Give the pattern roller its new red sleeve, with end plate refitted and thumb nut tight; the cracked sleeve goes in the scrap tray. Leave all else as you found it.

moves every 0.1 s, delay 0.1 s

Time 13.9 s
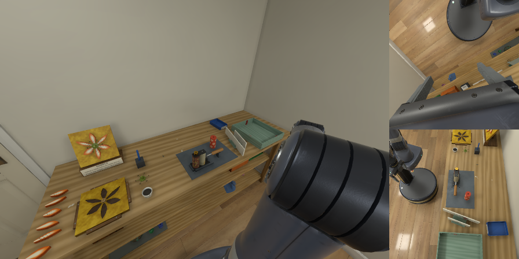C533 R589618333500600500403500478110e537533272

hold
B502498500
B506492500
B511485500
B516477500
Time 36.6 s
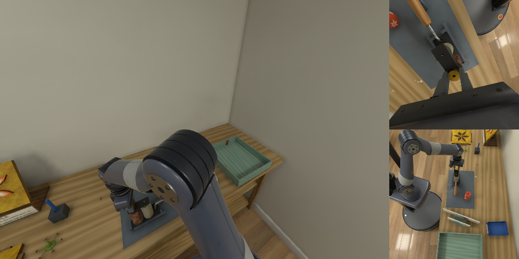C533 R433645322500600500547500412026e495540286

R501500500500440500500
R501499500500439500500
R501499500500440500500
R501499500500441500500
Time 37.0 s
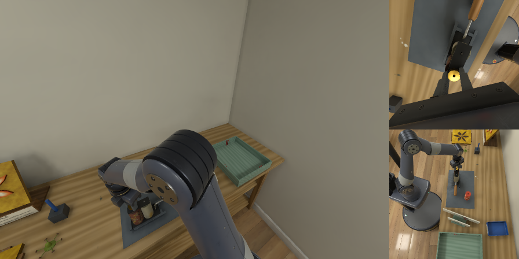C533 R433645322500600500598500482026e495540286

R501499500500440500500
R501499500500442500500
R501499500500449500500
R501499500500461500500
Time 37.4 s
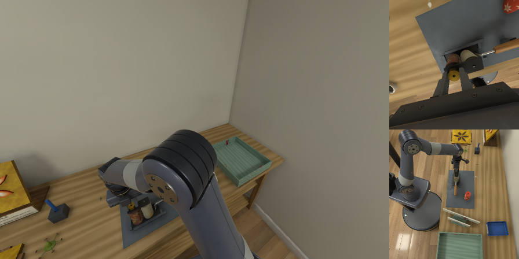C533 R433645322500600500580500561026e495540286

R501499500500478500500
hold
hold
hold
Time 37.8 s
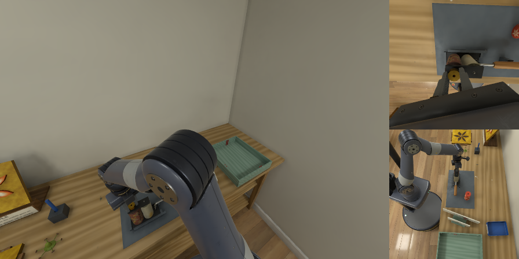C533 R433645322500600500566500575026e495540286

R501499500500500500512
hold
hold
hold
R502500500500513500500
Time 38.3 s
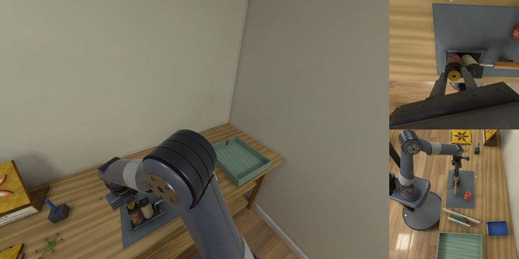C533 R433645322500600500566500575038e495540286

R502500500500537500500
R501499500500554500500
R501499499500559500500
R501499499500559500500
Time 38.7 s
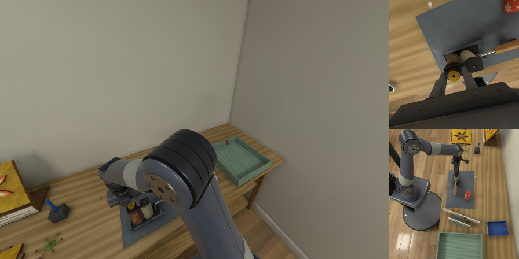C533 R433645322500600500597500526038e495540286

R501499500500559500500
R501499500500561500500
R502500500500560500500
R501500500500559500500
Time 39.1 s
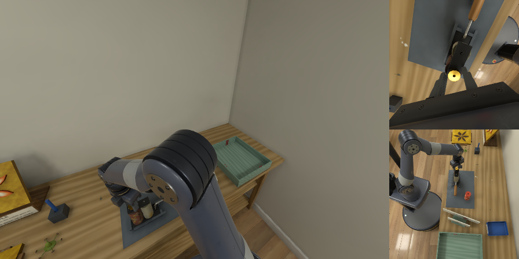C533 R433645322500600500581500441038e495540286

R501499500500559500500
R501499500500560500500
R501499500500560500500
R501500500500560500500
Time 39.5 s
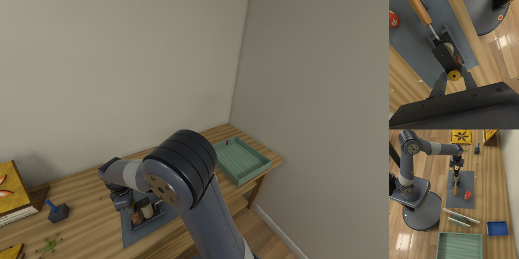C533 R433645322500600500506500400038e495540286

R501500500500560500500
R502499499500559500500
R502499499500559500500
R501499500500559500500
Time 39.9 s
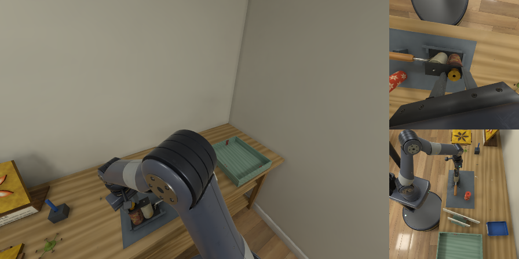C533 R433645322500600500426501433038e495540286

R501500500500559501500
R501499500500560501500
R501499500500560500500
R501499500500560500500
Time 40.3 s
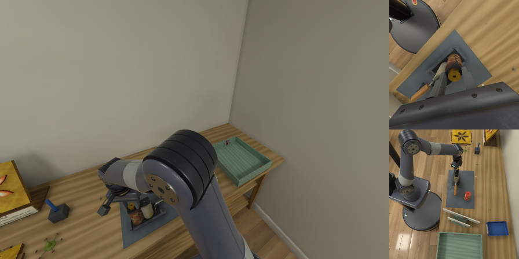C533 R433645322500600500401500515038e495540286

R501500500500560500500
R501499500500556501500
R501499500500551501500
R501499500500538500476
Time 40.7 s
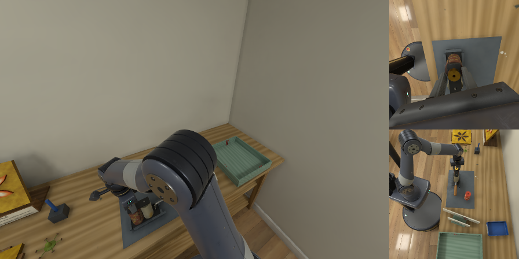C533 R433645322500600500455500589038e495540286

R501500500500518500500
hold
hold
R501499500500486500500
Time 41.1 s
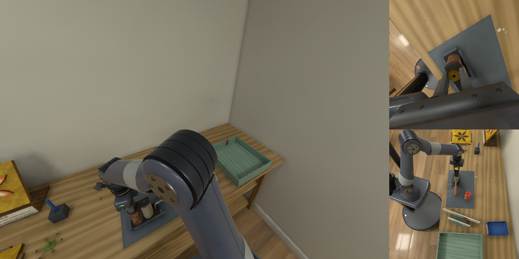C533 R433645322500600500470500595026e495540286

R501499500500463500500
R501499500500446500500
R501499500500441500500
R501499500500441500500
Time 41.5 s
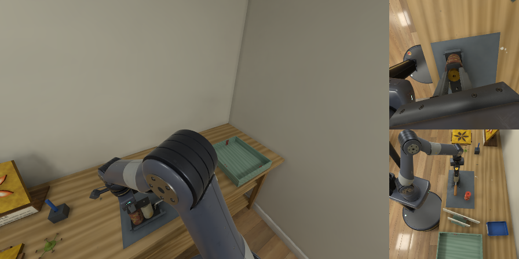C533 R433645322500600500416500555026e495540286

R501499500500440500500
R501499500500440500500
R501499500500441500500
R501499500500441500500
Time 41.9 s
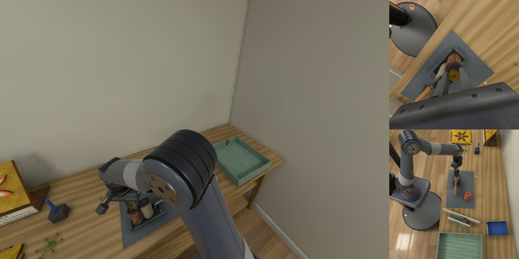C533 R433645322500600500402500479026e495540286

R501499500500440500500
R502499500500440500500
R502499500500440500500
R501499500501440500500
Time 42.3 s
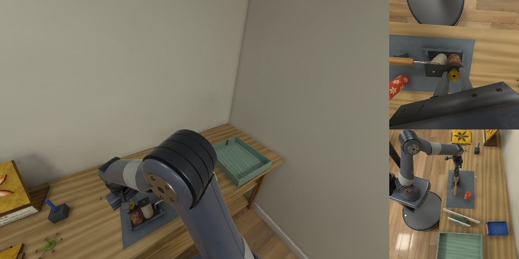C533 R433645322500600500455500411026e495540286

R501499500501441500500
R501499500500441500500
R501499500500440500500
R501499500500440501500
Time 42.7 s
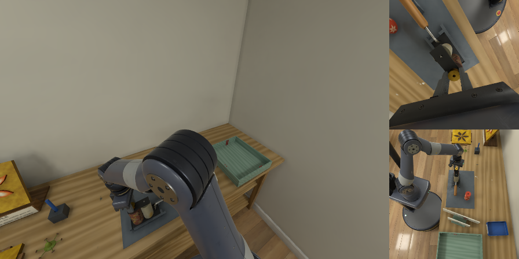C533 R433645322500600500541499409026e495540286

R501499500500441501500
R501499500500441500500
R501500500501440500500
R501500500500440501500
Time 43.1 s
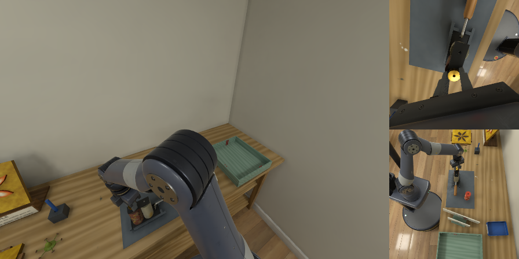C533 R433645322501600500597499474026e495540286

R502499500500441501500
R501499500500444500500
R501500500500449500500
R501500500500462500500
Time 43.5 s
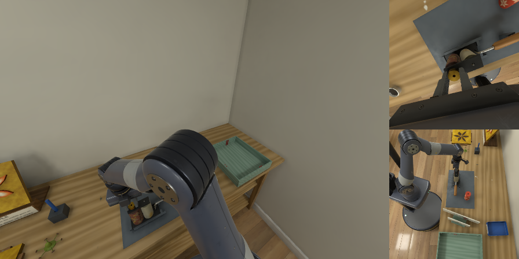C533 R433645322500600500583500556026e495540286

R502499500500482501500
hold
R501500500
hold
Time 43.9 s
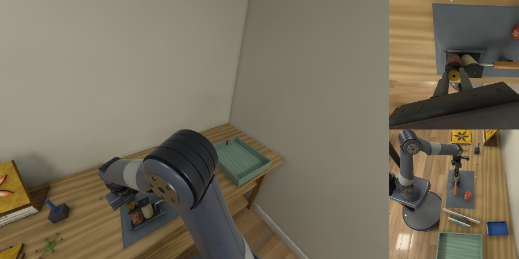C533 R433645322500600500566500575026e495540286

R501500500500500500512
hold
hold
hold
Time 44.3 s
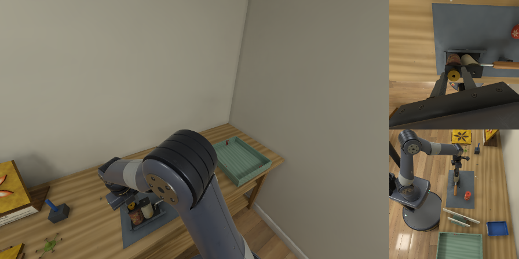C533 R433645322500600500566500575038e495540286

R501499500500514500500
R501499500500537500500
R501499499500554500500
R501499499500559500500
